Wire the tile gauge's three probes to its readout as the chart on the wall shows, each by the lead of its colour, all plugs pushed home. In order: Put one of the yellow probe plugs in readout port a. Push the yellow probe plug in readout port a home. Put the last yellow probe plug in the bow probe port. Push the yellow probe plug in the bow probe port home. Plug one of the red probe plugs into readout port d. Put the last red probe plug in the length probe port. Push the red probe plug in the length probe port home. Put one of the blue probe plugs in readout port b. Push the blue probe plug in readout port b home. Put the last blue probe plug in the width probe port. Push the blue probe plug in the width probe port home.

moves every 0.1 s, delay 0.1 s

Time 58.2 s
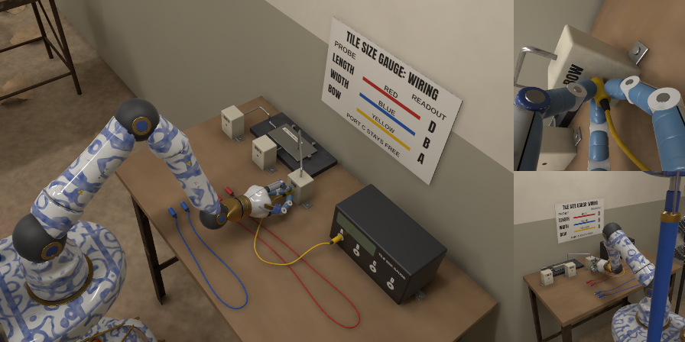C547 R522777488578529556476596483008t500489645i511507645m490505645e433689465

Rt500514492i481487487m520490487
Rt500516491i479485485m522489486
Rt500512494i484489490m517492490
Rt500504498i494496497m506497497
Rt500499500i500501500m499500500
Rt500499500i501501500
Rt500499500i501501500m499501500
Rt500498500i502501500m499501500
Rt500494500i505502500m494504500
Rt500492500i505502500m493504500
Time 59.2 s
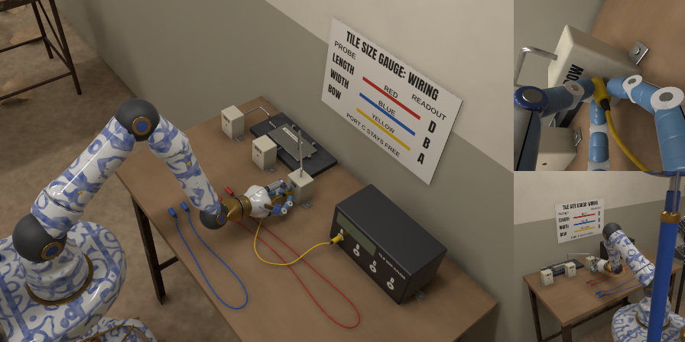C547 R522777489578529556476596483014t500486646i514509646m488507646e433689465

Rt500494501
hold
R499499499m499501501
R494499496
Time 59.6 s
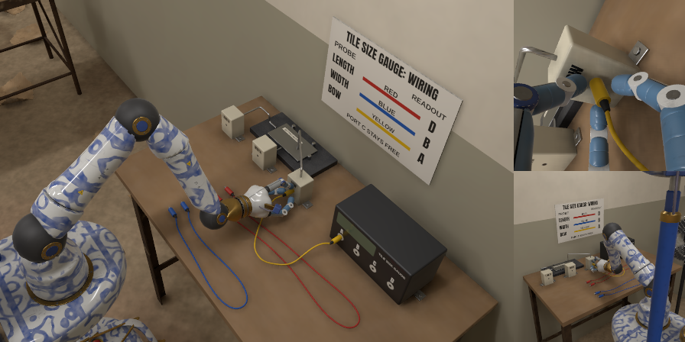C547 R522777489578529556476596483027t500478646i518511646m481510646e433689465

R489498492
R484494489498500503500
R482490488495500506500
R484485490493500510500
